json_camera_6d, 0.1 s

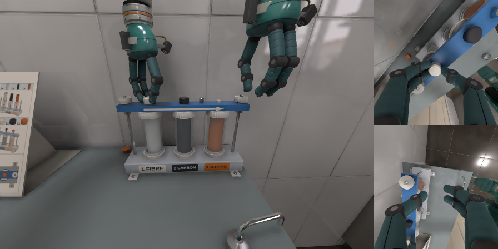R 139 -77 266, 1 92 39, 24 38 -89, 31, tips 0 -25 146, 12 23 147, -12 23 146. L -96 -69 335, 3 93 35, 70 23 -67, 17, tips 0 18 145, 12 -17 146, -12 -16 146. Base. Camera 1076, 0 -92 -39
{"right": {"position": [0.139, -0.077, 0.266], "rotation": [0.972, -0.098, 0.215, 0.236, 0.378, -0.895], "gripper": 0.031, "thumb": [0.000, -0.025, 0.146], "index": [0.012, 0.023, 0.147], "middle": [-0.012, 0.023, 0.146]}, "left": {"position": [-0.096, -0.069, 0.335], "rotation": [0.712, -0.267, 0.650, 0.702, 0.234, -0.672], "gripper": 0.017, "thumb": [0.000, 0.018, 0.145], "index": [0.012, -0.017, 0.146], "middle": [-0.012, -0.016, 0.146]}, "base": [0.000, 0.000, 0.000]}

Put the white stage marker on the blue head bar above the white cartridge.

{"right": {"position": [0.139, -0.077, 0.266], "rotation": [0.972, -0.098, 0.215, 0.236, 0.378, -0.895], "gripper": 0.031, "thumb": [0.000, -0.026, 0.146], "index": [0.012, 0.023, 0.147], "middle": [-0.012, 0.023, 0.146]}, "left": {"position": [-0.096, -0.069, 0.335], "rotation": [0.711, -0.267, 0.650, 0.702, 0.234, -0.673], "gripper": 0.020, "thumb": [0.000, 0.020, 0.145], "index": [0.012, -0.019, 0.146], "middle": [-0.012, -0.018, 0.146]}, "base": [0.000, 0.000, 0.000]}
